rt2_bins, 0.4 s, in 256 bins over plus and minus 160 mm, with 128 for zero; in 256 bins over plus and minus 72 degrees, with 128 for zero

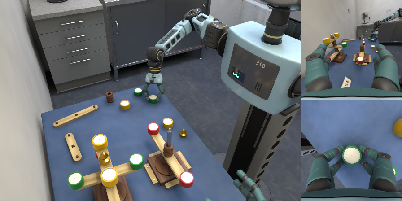R 305 -366 23, 22 26 -94, 77 -64 0, 32, tips 18 -24 131, 19 24 131, -19 24 131, -19 -23 131. L 497 277 259, 16 -99 -7, -98 -15 -13, 112, tips 19 66 131, 19 -66 131, -19 -66 131, -19 66 131. Base. Camera 802 441 808, -39 -65 -65, -85 52 -1

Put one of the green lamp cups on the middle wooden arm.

0 130 127 134 128 128 128 234 128 146 119 128 103 112 128 102 111 128 154 110 128 128 128 128 128 128 0 128 128 128 128 128 128 128 128 128 128 128 128 128 128 128
